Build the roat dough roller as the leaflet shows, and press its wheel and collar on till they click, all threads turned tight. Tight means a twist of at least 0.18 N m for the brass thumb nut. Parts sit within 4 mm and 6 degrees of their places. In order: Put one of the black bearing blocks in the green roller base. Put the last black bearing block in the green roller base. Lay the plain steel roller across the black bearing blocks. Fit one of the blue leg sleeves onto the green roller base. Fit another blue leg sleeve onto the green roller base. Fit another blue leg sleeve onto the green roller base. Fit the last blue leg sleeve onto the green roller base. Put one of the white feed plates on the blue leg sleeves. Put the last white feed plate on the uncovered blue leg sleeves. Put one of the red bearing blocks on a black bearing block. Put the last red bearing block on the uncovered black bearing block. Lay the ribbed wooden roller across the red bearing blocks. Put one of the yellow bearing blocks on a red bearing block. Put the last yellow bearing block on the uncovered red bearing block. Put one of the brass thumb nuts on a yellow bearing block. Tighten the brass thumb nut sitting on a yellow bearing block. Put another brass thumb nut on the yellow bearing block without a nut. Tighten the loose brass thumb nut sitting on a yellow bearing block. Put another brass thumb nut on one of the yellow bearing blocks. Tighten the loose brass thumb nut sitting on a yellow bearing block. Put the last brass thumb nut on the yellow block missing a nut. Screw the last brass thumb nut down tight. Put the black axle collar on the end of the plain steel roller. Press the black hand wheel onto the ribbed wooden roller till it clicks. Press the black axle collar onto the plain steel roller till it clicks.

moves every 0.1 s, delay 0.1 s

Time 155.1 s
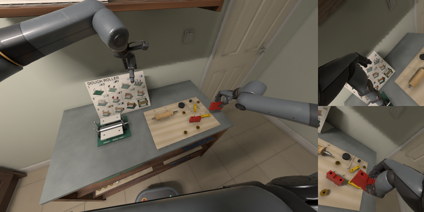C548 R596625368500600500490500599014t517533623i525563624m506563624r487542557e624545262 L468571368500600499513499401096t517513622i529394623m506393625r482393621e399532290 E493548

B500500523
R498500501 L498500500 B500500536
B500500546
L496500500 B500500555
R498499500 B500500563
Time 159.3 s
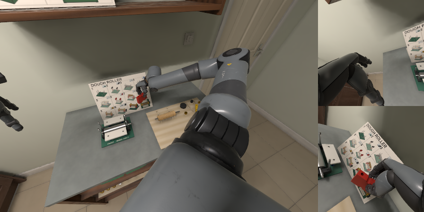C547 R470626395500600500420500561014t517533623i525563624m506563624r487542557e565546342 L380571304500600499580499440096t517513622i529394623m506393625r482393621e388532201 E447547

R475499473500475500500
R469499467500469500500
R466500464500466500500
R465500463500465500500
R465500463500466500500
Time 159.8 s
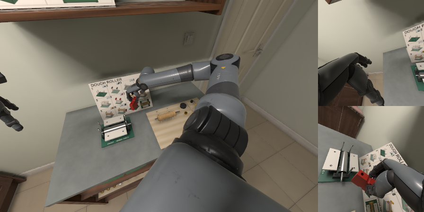C547 R456626380500600501401500516014t517533623i525563624m506563624r487542557e560552345 L380571304500600499580499440096t517513622i529394623m506393625r482393621e388532201 E447547

R468502466500468500500
R474506472500473500500
R485510483499484500500
R494512493500494500500
R499508499
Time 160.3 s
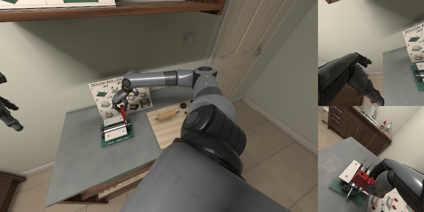C547 R442629365500600500406500465014t517533623i525563624m506563624r487542557e547565349 L380572304500600499580499440096t517513622i529394623m506393625r482393621e388532201 E447547

R501504500500500501500
hold
hold
hold
R501499500499499501500
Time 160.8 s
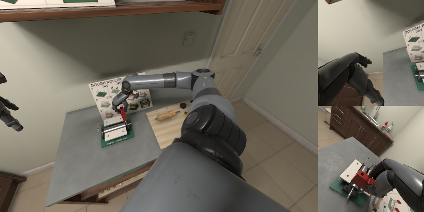C547 R441632364500600500407500464014t517533623i525563624m506563624r487542557e546567349 L380571304500600499580499440096t517513622i529394623m506393625r482393621e388532201 E447547

R502500499497498502500
R502502500498498502500
R501505500
R500507499
R500507499500500499500
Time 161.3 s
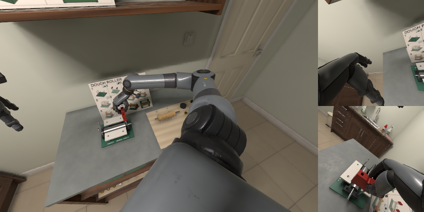C547 R441633364497600498408497462014t517533623i525563624m506563624r487542557e546568349 L380571304500600499580499440096t517513622i529394623m506393625r482393621e388532201 E447547

R501506500
R501506500
R501505500
hold
hold
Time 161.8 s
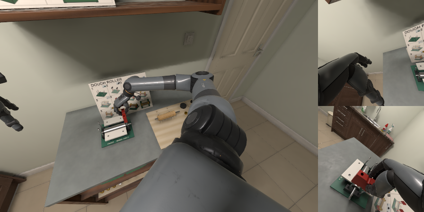C547 R442636364498600498408497462014t517533623i525563624m506563624r487542557e546570348 L380571304500600499580499440096t517513622i529394623m506393625r482393621e388532201 E447547

hold
R500504499
R500508500
R500506500
hold
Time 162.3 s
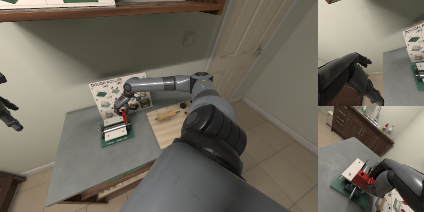C547 R441638364498600498408497462014t517533623i525563624m506563624r487542557e545571348 L380571304500600499580499440096t517513622i529394623m506393625r482393621e388532201 E447547

hold
hold
R501503500
R502503500
R501503501
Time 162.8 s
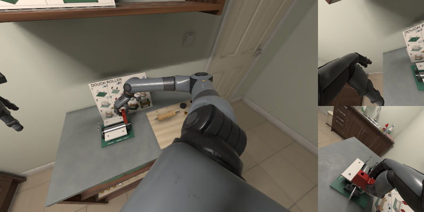C547 R441638364498600498408497462014t517532623i525563624m506563624r487542557e545571349 L380571304500600499580499440096t517513622i529394623m506393625r482393621e388532201 E447547

hold
R500503501
R499501500
hold
R500499498
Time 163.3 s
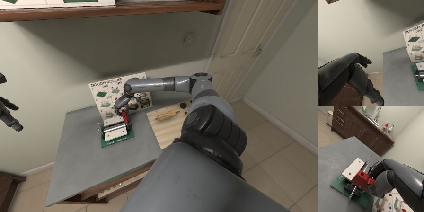C547 R441639364498600497408497462014t517532623i525563624m506563624r487542557e545571348 L380572304500600499580499440096t517513622i529394623m506393625r482393621e388532201 E447547

hold
R501499499
hold
R501500500
hold
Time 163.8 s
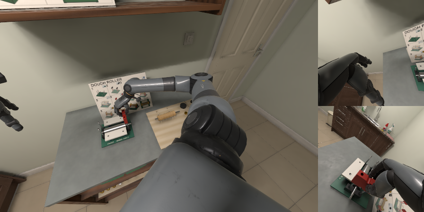C547 R441639364498600498408497462014t517532623i525563624m506563624r487542557e545571348 L380571304500600499580499440096t517513622i529394623m506393625r482393621e388532201 E447547

R500499500
hold
hold
hold
R500508500e499500500
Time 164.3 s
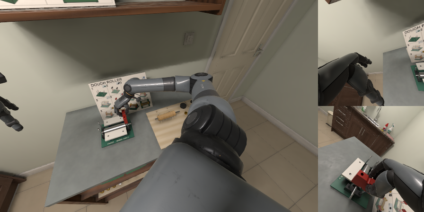C547 R441639364498600498408497462014t517532623i525563624m506563624r487542557e545571348 L380571304500600499580499440096t517513622i529394623m506393625r482393621e388532201 E447547

R501517500
R501527500
R501532500
R501529500
R501523499
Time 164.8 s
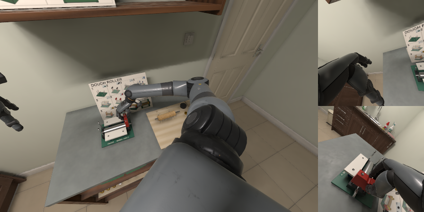C547 R441651364498600497408497462014t517532623i525563624m506563624r487542557e543576348 L380572304500600499580499440096t517513622i529394623m506393625r482393621e388532201 E447547

R501514499
R501506500
R501502500
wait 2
Rt502512497i499493498m500494498
R501500500t500499500i500499500m500499500
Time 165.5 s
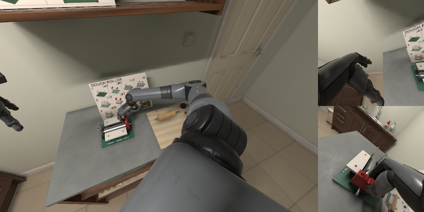C547 R441656364498600497408497462015t517532623i525563624m506563624r487542557e542579347 L380572304500600499580499440096t517513622i529394623m506393625r482393621e388532201 E447547

Ri500501500m500501500
Rt500499500i500501500m500501500
Rt500499500i500502500m500502500
Rt500497500i500502500m500502500
Rt500494500i501505499m500505499r500499504
Rt500494500m500505499r500499505
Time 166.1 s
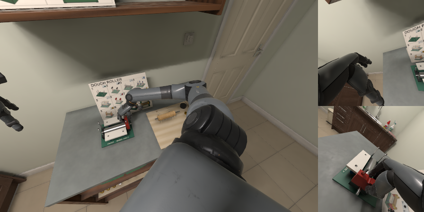C547 R441656364498600497408497462021t516530623i525567625m506567625r487542557e542579347 L380572304500600499580499440096t517513622i529394623m506393625r482393621e388532201 E447547

Ri500502500m500503500r500499505
Rm500500501r500499505
Rr500499504
Rr500500503
Rr500500502
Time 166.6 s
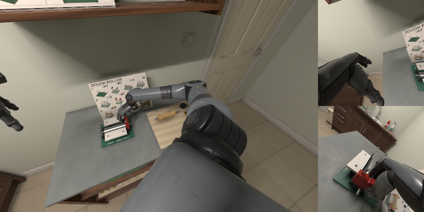C547 R441656364498600497408497462030t516524623i526570625m506570625r487540565e542579347 L380572304500600499580499440096t517513622i529394623m506393625r482393621e388532201 E447547

hold
hold
R500492500t500497500i500503500m500503500
R500482500
R500468500
R504458500500499499500
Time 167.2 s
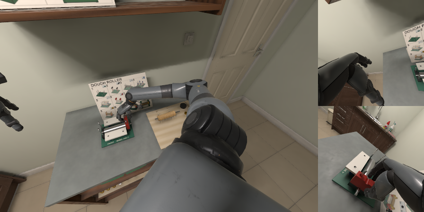C547 R441653364498600498408497462034t516522623i526572625m506572625r487540567e543578347 L380572304500600499580499440096t517513622i529394623m506393625r482393621e388532201 E447547

R520460501500494499500e518472503
R538470503500489500500e526471499
R552487504500485500500e528476495
R560501505500483500500e528479492
R563508505499482500500
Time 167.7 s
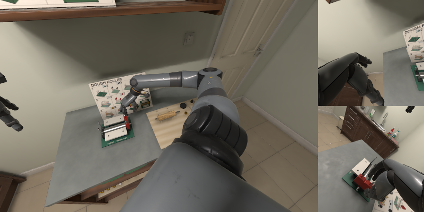C547 R456636365499600499414498449036t516521623i526573625m506573625r487540567e554564347 L380571304500600499580499440096t517513622i529394623m506393625r482393621e388532201 E447547

R563509505499482499500
R564509505500481499500
R564508505500481500500
R564508505500482500500
R564509505500482499500
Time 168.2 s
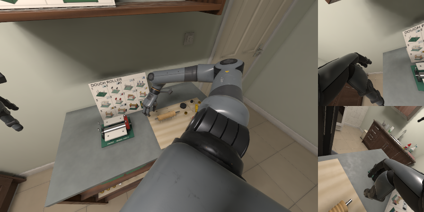C547 R490640367499600499436498423036t516521623i526573625m506573625r487540567e566553342 L380572304500600499580499440096t517513622i529394623m506393625r482393621e388532201 E447547

R564509505500481499500
R564508505500481499500
R564508505500482499500
R565509505500482499500
R565509504500482500500
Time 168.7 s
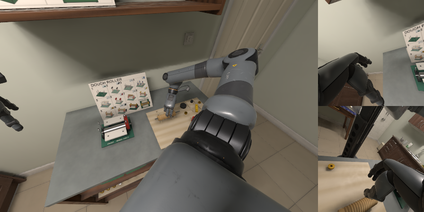C547 R524644370499600499466499406036t516521623i526573625m506573625r487540567e569544338 L380571304500600499580499440096t517513622i529394623m506393625r482393621e388532201 E447547

R564508505500482500500
R563507505501482499500
R562508505501482499500
R556511504500484499500
R546514503500487499500
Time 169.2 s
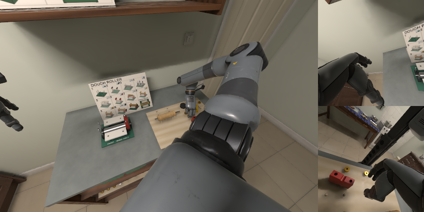C547 R558649373499600499499499400036t516521623i526573625m506573625r487540567e571540337 L380571304500600499580499440096t517513622i529394623m506393625r482393621e388532201 E447547

R527515502501492499500
R511514500
R502510500
R499505500
R499502500500500500500
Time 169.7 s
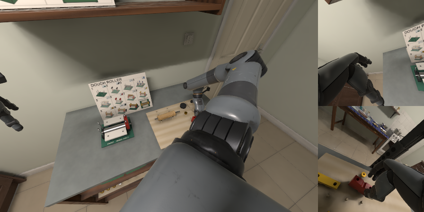C547 R571656373500600499512500401036t516521623i526573625m506573625r487540567e573546336 L380571304500600499580499440096t517513622i529394623m506393625r482393621e388532201 E447547

hold
hold
hold
R499506499e498503502
R498513498
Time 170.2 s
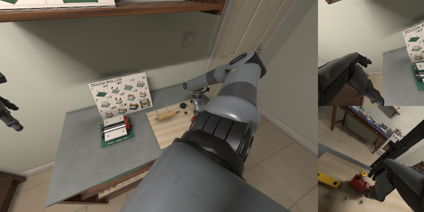C547 R571657373500600499512499401036t516521623i526573625m506573625r487540567e573547336 L380571304500600499580499440096t517513622i529394623m506393625r482393621e388532201 E447547

R498516499
R500515499
R500511500
R501506500
R500503499
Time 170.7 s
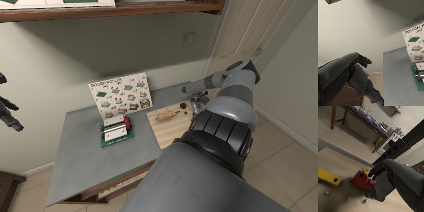C547 R570664373500600499511499401036t516521623i526573625m506573625r487540567e573554337 L380572304500600499580499440096t517513622i529394623m506393625r482393621e388532201 E447547

R500501500
R500500500
hold
Rt501503500i500498500m500497500
Rt501508500i499492500m500491500
Rt500512500i499489500m500488500
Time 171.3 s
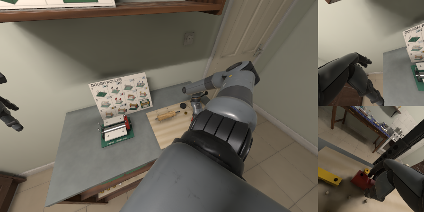C547 R571665373500600499511499401033t517522623i526572625m506571625r487540567e573554336 L380572304500600499580499440096t517513622i529394623m506393625r482393621e388532201 E447547

Rt500510500i499488500m500489500
Rt500507500i500495500
Rt501503499i500498499m500497498
Rt502513495i500495497m500493496r500500498
Rt502523491i499490496m500489494r500500497
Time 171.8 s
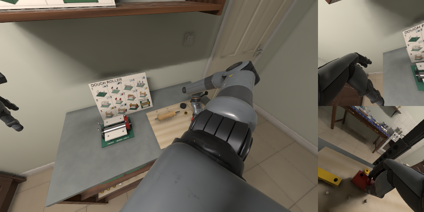C547 R571664373500600500512500401017t517529624i525563625m506562625r487540567e573554337 L380572304500600499580499440096t517513622i529394623m506393625r482393621e388532201 E447547

Rt502525490i499488496m500488494r500500497
Rt502524491r500500497
Ri499487496m500487494r500500497
Rr500500497
Rr500500497
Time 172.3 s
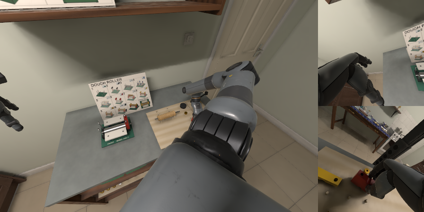C547 R571665373500600499512499401014t517531623i525562624m506562625r487540562e573554337 L380572304500600499580499440096t517513622i529394623m506393625r482393621e388532201 E447547

R500498500
R500492500i499488496r500501497
R500483500
R500468499
R496456499500501500500r500501499
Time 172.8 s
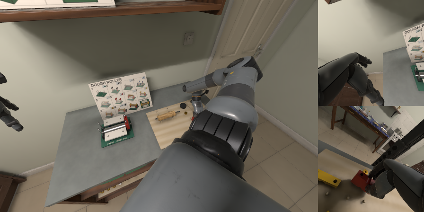C547 R570657373500600500512500401014t517531623i525562624m506561625r487541557e572546336 L380572304500600499580499440096t517513622i529394623m506393625r482393621e388532201 E447547

R481455497500504500500
R465462494499508500500
R451476492499511500500
R442488492499513500500
R438493491499514500500
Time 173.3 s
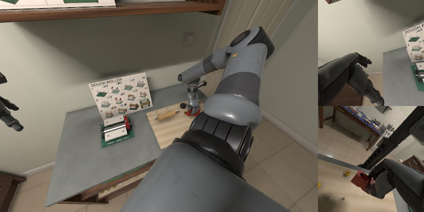C547 R554641371500600500499500400014t517531623i525562624m506561625r487542557e567531337 L380572304500600499580499440096t517513622i529394623m506393625r482393621e388532201 E447547

R437494490500514500500
R437494490500514500500
R438493490500514501500
R438492491500514501500
R438491491500514501500
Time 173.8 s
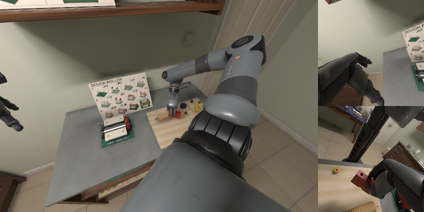C547 R520637365501600500473500404014t517531623i525562624m506561625r487542557e568535338 L380572304500600499580499440096t517513622i529394623m506393625r482393621e388532201 E447547

R438490491500514501500
R438489491500514501500
R439488491500514500500
R439488491500514500500
R438488490500514501500
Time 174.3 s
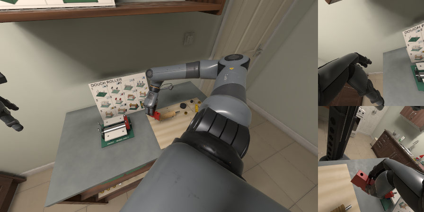C547 R486631361501600500449500414014t517531623i525562624m506561625r487542557e566550341 L380572304500600499580499440096t517513622i529394623m506393625r482393621e388532201 E447547

R438489490501514501500e477525511
R438491491501514501500e473523511
R438493491500515501500e468521511
R438495491500515501500e465522509
R438497491500514500500e462522507
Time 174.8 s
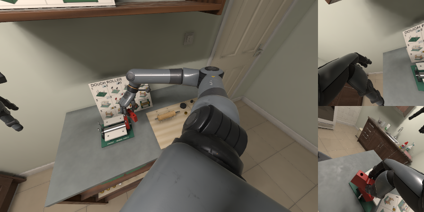C547 R452626356501600500428500431014t517531623i525562624m506561625r487542557e552564347 L380571304500600499580499440096t517513622i529394623m506393625r482393621e388532201 E447547

R438499491500514500500e458520505
R438500491501514501500e456517503
R438501491501514501500e454514500
R439502491501514501500
R445504492501513501500
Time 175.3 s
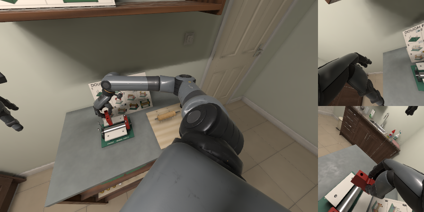C547 R418626351501600499413500452014t517531623i525562624m506561625r487542557e528574350 L380572304500600499580499440096t517513622i529394623m506393625r482393621e388532201 E447547

R454508493501511501500
R472512496501507500500
R490514499
R499510501
R502505501
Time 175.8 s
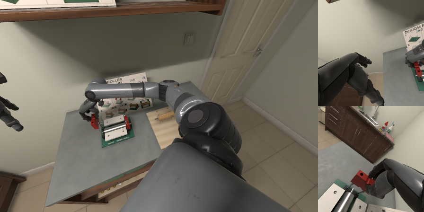C547 R402631348501600500407501464014t517531623i525562624m506561625r487542557e511579347 L380572304500600499580499440096t517513622i529394623m506393625r482393621e388532201 E447547

R501502501500500501500
hold
R500500500
hold
hold
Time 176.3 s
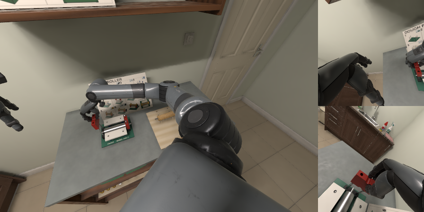C547 R401632349500600500407500464014t517531623i525562624m506561625r487542557e511579347 L380572304500600499580499440096t517513622i529394623m506393625r482393621e388532201 E447547

R501499500498498500500
R501500501496497501500
R500502500496497501500
R500505500
R500505500500500500500
